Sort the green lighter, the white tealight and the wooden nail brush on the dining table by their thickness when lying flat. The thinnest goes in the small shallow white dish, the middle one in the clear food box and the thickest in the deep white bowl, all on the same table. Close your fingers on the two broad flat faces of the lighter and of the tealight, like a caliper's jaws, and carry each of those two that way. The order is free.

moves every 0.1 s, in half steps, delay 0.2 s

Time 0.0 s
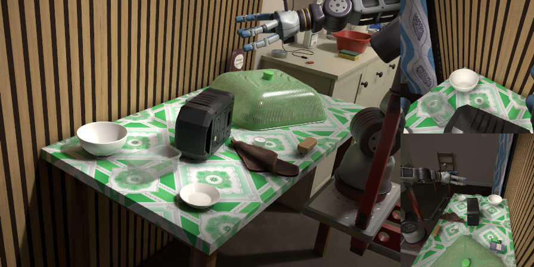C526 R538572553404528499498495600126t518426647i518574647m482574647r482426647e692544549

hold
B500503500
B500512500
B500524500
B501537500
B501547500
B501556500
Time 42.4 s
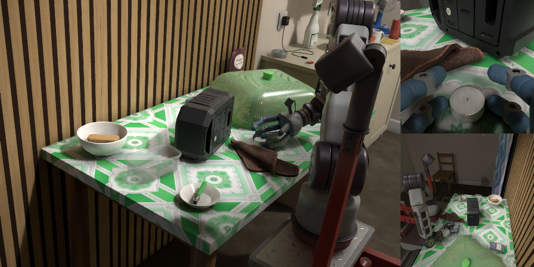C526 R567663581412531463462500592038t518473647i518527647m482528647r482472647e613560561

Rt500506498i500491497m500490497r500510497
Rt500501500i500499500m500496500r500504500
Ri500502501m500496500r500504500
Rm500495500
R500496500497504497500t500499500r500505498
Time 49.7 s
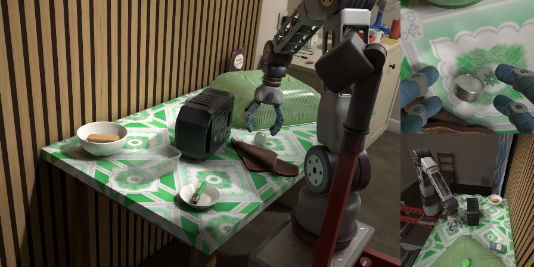C526 R567657586492599491600508496057t518463647i518537647m482537647r482463647e592537519

R495492497514464506500
R495494497514462506500
R497496497514462506500
R497496497514464506500
R496496495514464506500
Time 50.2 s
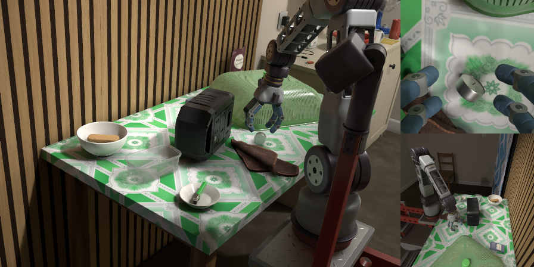C526 R566655586487599501595512530057t518463647i518537647m482537647r482463647e594536513

R495498495514464506500
R496498495514464506500
R499498496514464506500
R499498496514464506500
R496500495514464506500
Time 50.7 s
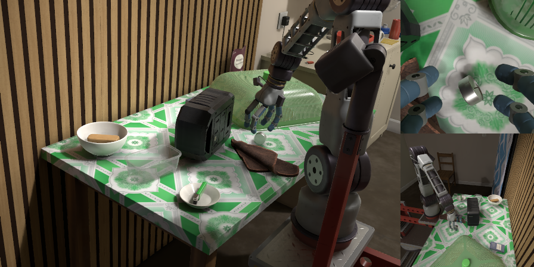C526 R565655585480598508579511561057t518463647i518537647m482537647r482463647e595535508

R496498495514462506500
R498498494514462506500
R500498494514464506500
R500498494514466506500
R499500496512474505500
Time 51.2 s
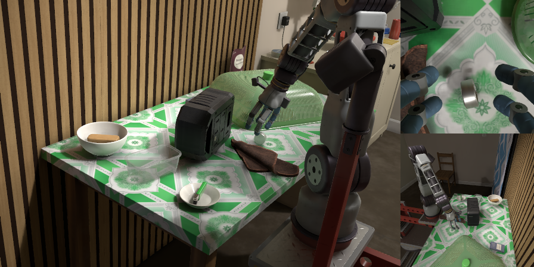C526 R564654583471595513554505584057t518463647i518537647m482537647r482463647e597534504

R499500498507482504500
R499500498502490501500
hold
R500500500500498500500
hold
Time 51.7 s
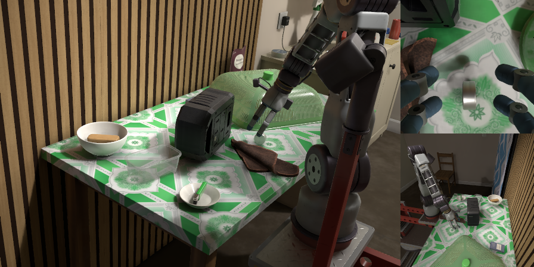C526 R564654583466593514538500592057t518463647i518537647m482537647r482463647e598534503

hold
R500502500t500501500i500499500m500499500r500501500
R500506500t500504500i500496500m500496500r500504500
R502512499500502500500t500505500i500495500m500495500r500505500
R504516499t500505500i500495500m500495500r500505500
R504518501500502500500t500505500i500495500m500495500r500505500
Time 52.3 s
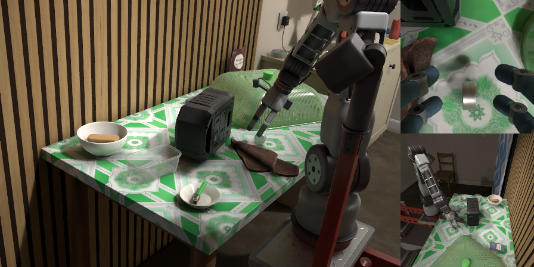C526 R564654583466593514538500593055t518465647i518536647m482536647r482464647e598534504

R502518501500502500500t500505500i500495500m500495500r500505500
R502518499t500506500i500494500m500494500r500505500
R504516499500502500500t500506500i500494500m500494500r500506500
R504512499t500505500i500494500m500494500r500506500
R502508499t500506500i500494500m500494500r500506500
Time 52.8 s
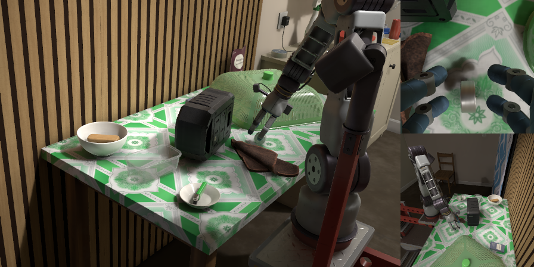C526 R564659583466593515539500592039t518473647i518528647m482528647r482472647e597534507

R500504500t500505500i500494500m500494500r500506500
Rt500505500i500494500m500494500r500506500
Rt500505500i500494500m500494500r500506500
Rt500505500i500494500m500494500r500506500
Rt500505500i500494500m500494500r500506500
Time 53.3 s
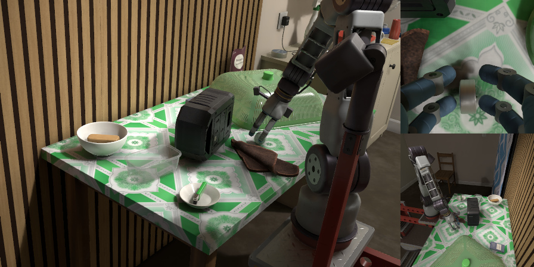C526 R565661583466593515540500592022t518482647i518519647m482519647r482481647e597535508

Rt500505500i500494500m500497500r500506500
Rt500505500i500494500m500499499r500501499
Rt500505500i500494500r500500499
Rt500505500i500494500
Rt500501500i500497499m500496499r500504499
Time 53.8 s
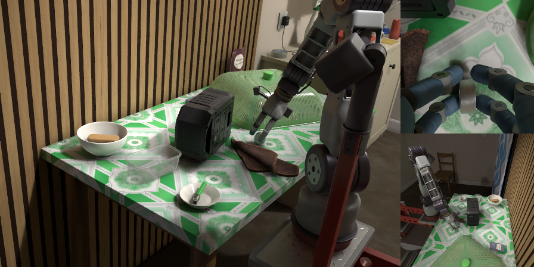C526 R565661583466593515540500592005t518490647i518511647m482516648r482485648e597535508

Rt500505497i500491495m500489496r500512496
Rt500510494i500484491m500481492r500520492
Rt500511494i500484491m500481491r500520491
Rt500503499i500495498m500491497r500509497
Rt500500499i500499499m500494498r500506498
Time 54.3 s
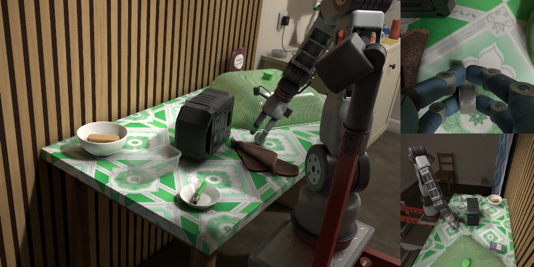C526 R565661583466593515540500592000t518494646i518505646m482514646r482487647e597535508

Rt500500499
hold
R500492500
R499480496
R497468482501502498500
R495460466503504495500
R492458448506506490500t500502500i500497499
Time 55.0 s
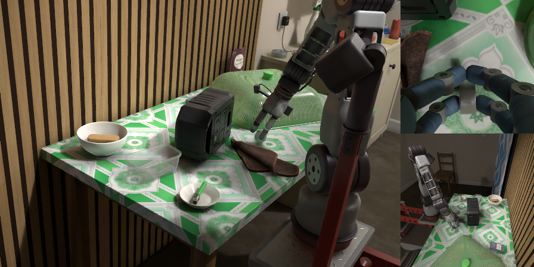C526 R565658582466593515540500592000t518492645i518506645m482515647r482486647e597534506

R486462437507508490500
R480466437507510490500
R478466444506508490500t500502499
R476466451504508491500
R473466456504508491500
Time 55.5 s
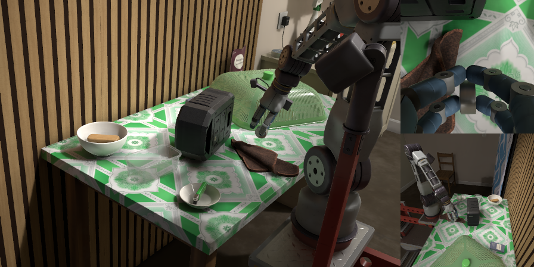C526 R561648568475594522546491588000t518493646i518506646m482515647r482486647e603534484

R472466458506508490500
R470466459506506490500
R465464458504508493500
R463462456504508491500
R458458454506508490500
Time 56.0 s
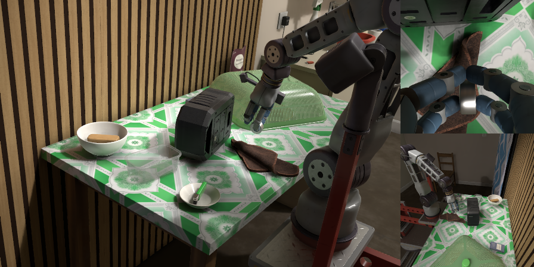C526 R554639557485595528550482585000t518493646i518506646m482515647r482486647e614536473

R452454453507510488500
R442450450507512488500
R433450448508512485500
R427450446508512485500
R418452446510514483500
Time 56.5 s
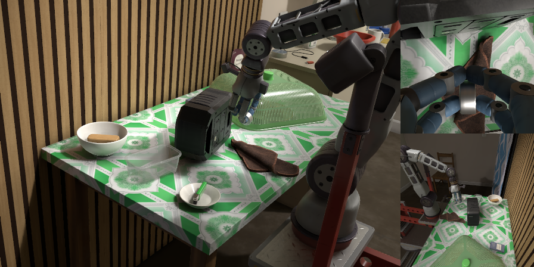C526 R542627545498594535555472579000t518493646i518506646m482515647r482486647e622536479

R412458446510514483500
R405470450510514483500
R400486455510512485500
R398504462510512485500
R403528471510512483500
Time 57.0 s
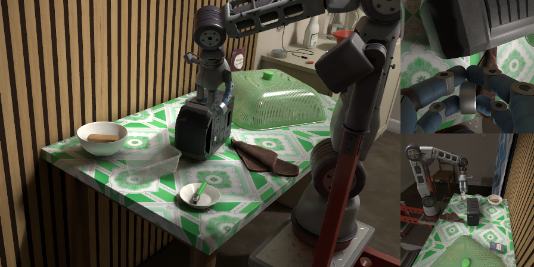C526 R520616532517589542558456569000t518493646i518506646m482515647r482486647e602533491

R408550482510514483500
R417570494510514485500
R428582502508512485500
R442588508508512485500
R453586511508510485500
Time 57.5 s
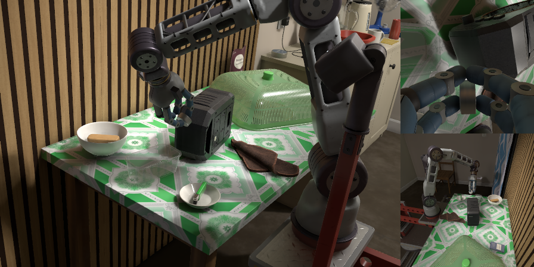C526 R497627527535581547558442557000t518493646i518506646m482515647r482486647e565539493

R468568511507508490500
R479544508505504495500
R493520504501502498500
R498508501
hold
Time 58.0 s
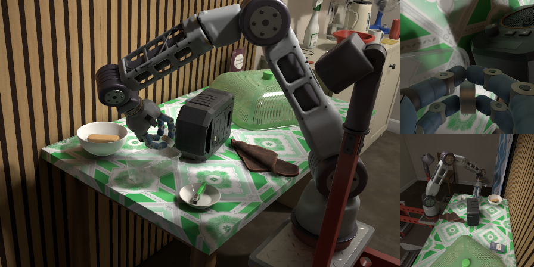C526 R487644529546574549555433549000t518493646i518506646m482515647r482486647e541551494

hold
R500508500
R499520498
R501540496
R501552496
R501554496
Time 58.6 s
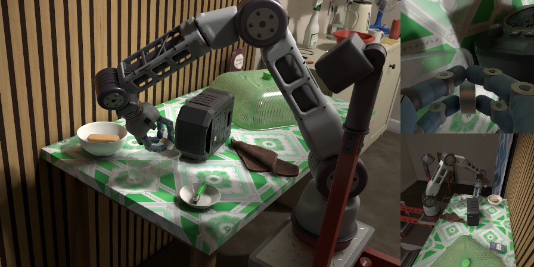C526 R487647529547574548555433549000t518493646i518506646m482515647r482486647e540552494

R501548496
R501540498
R500530500
R498518501
R500512500
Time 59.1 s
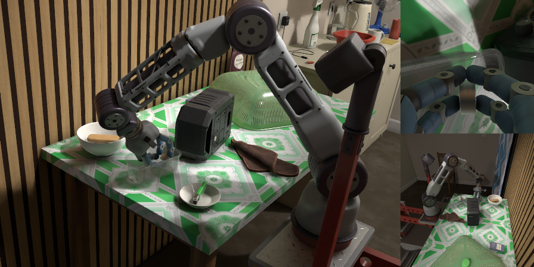C526 R488659528547574548555433549000t518493646i518506646m482515647r482486647e534556494

R500506500
hold
hold
hold
R500502500t500501500i500499499m500495498r500505498
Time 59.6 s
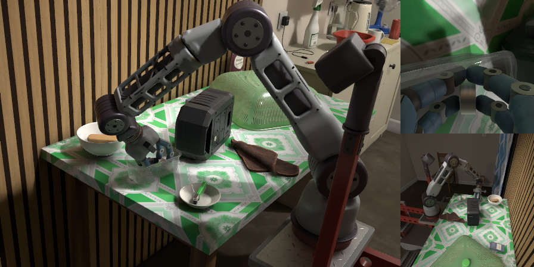C526 R487662528547574548555433549000t518493646i518506646m482515647r482486647e533557494

Rt500494500i500506500m500500499r500499499
Rt500487501i500514501m500506500r500493500
Rt500486501i500516501m500507500r500491500
Rm500507500
Rm500504500
hold
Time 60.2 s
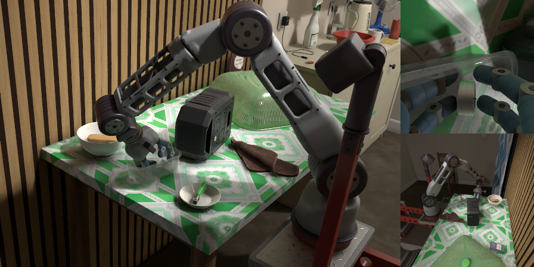C526 R487662528547574548555433549020t518481647i518517646m482519646r482481647e533557494

R500502500
hold
R500498500r500498500
R497494497
R494488493
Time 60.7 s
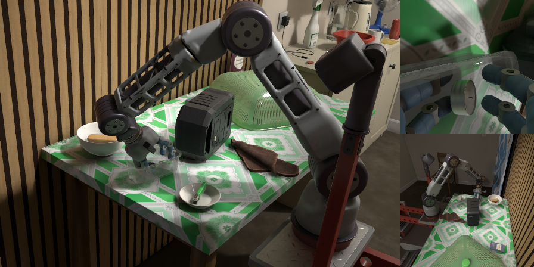C526 R487662528547574548555433549029t518478647i518523646m482523646r482478646e533557494

R489482491t500499500
R487474491r500501500
R488466489
R495452491
R504440491
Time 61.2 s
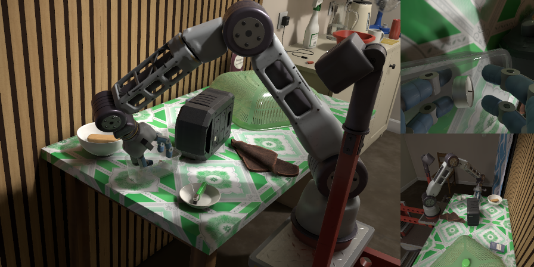C526 R485659526547574548555433549030t518477647i518523646m482523646r482476646e533557493

R517428493
R529420492
R531428491
R523448493
R513472496
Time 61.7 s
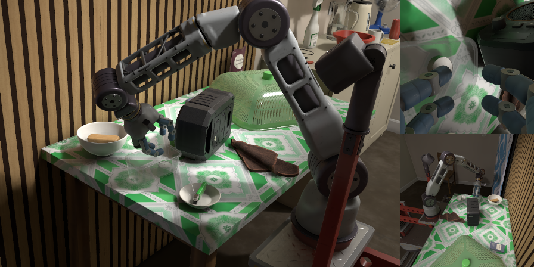C526 R488642524546574548556433549030t518477647i518523646m482523646r482477646e542551492

R506488498
hold
hold
hold
hold
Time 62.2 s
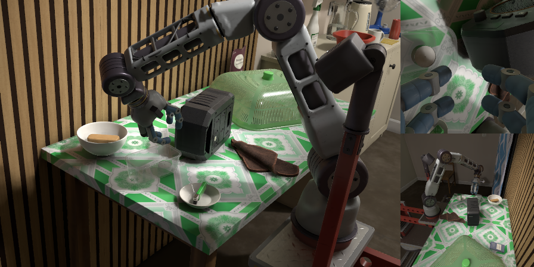C526 R491635523547574548555433549030t518477647i518523646m482523646r482477646e547547492

hold
hold
hold
hold
hold
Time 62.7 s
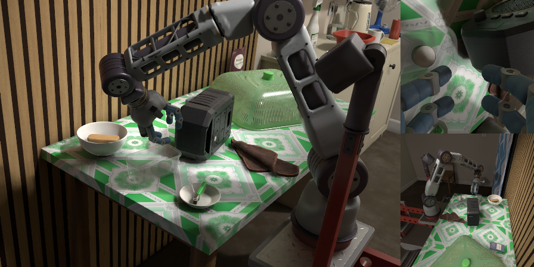C526 R491635523547574548555433549030t518477647i518523646m482523646r482477646e547547492

hold
hold
hold
hold
hold
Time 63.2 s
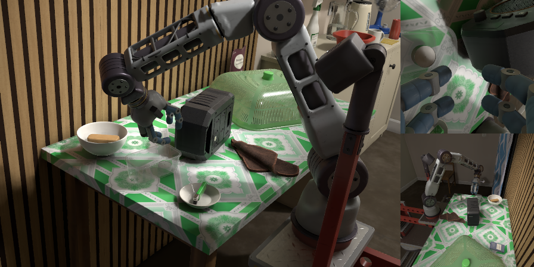C526 R491635523547574548555433549030t518477647i518523646m482523646r482477646e547547492

done
